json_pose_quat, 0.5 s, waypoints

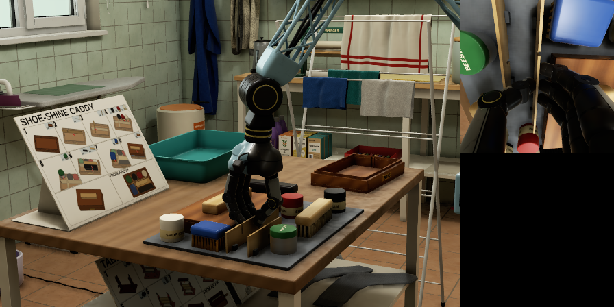R 602 284 916, 8 0 -100, 100 5 8, 0, tips 0 -13 176, 30 10 178, 0 10 178, -30 9 178. Base. Camera -200 1604 1408, 53 -82 -22, -84 -54 -2
{"arm": {"position": [0.602, 0.284, 0.916], "rotation": [0.029, 0.690, 0.723, 0.029], "gripper": 0.000, "thumb": [0.000, -0.013, 0.176], "index": [0.030, 0.010, 0.178], "middle": [0.000, 0.010, 0.178], "ring": [-0.030, 0.009, 0.178]}, "base": [0.000, 0.000, 0.000]}

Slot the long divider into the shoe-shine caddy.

{"arm": {"position": [0.602, 0.285, 0.937], "rotation": [0.030, 0.688, 0.724, 0.028], "thumb": [0.000, 0.016, 0.159], "index": [0.030, -0.005, 0.171], "middle": [0.000, -0.005, 0.171], "ring": [-0.030, -0.007, 0.170]}, "base": [-0.001, 0.000, 0.000]}
